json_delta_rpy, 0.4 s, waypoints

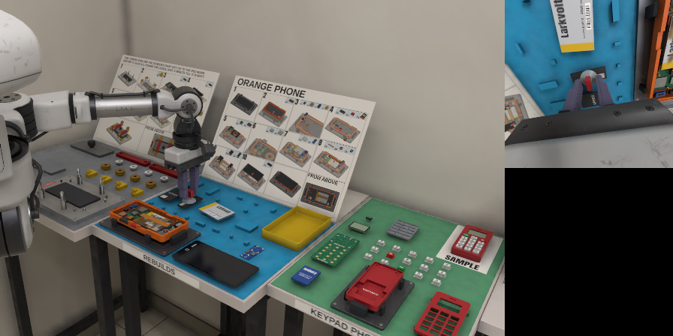R 754 104 37, 0 -1 -100, -100 0 0, 26. Base. Camera -25 -634 550, 75 53 -39, 59 -81 3

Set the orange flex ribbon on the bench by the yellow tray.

{"arm": {"position": {"x": -5.1, "y": -1.0, "z": 35.4}, "rotation": {"roll": 0.4, "pitch": 0.4, "yaw": 3.5}}}
